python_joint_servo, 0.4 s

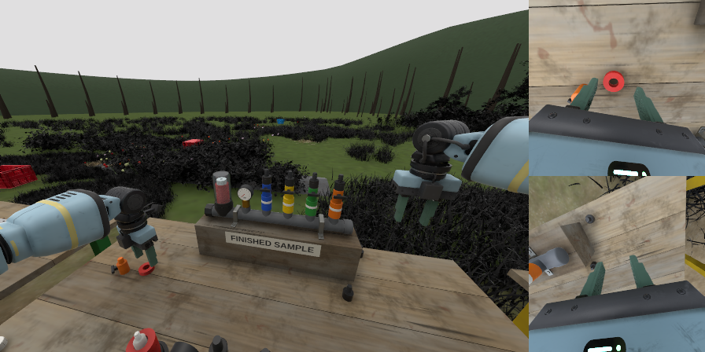R joints 144 44 -108 67 -74 97 -140, 602 -382 230, 0 -1 -100, -32 -95 1, 45. L joints 120 40 -99 59 96 -83 -9, 642 377 52, 0 -1 -100, -45 -89 1, 65. Torso joints 380. Base. Camera 217 0 501, 93 0 -37, 0 -100 0
right.servo_j([2.513, 0.763, -1.885, 1.163, -1.293, 1.698, -2.448])
right.gripper.move(0.045)
left.servo_j([2.097, 0.706, -1.726, 1.025, 1.670, -1.451, -0.153])
left.gripper.move(0.065)
torso.move(0.380)
base.move(0.000, 0.000, 0.000)

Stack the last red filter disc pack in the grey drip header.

left.servo_j([2.080, 0.711, -1.725, 1.026, 1.662, -1.434, -0.154])
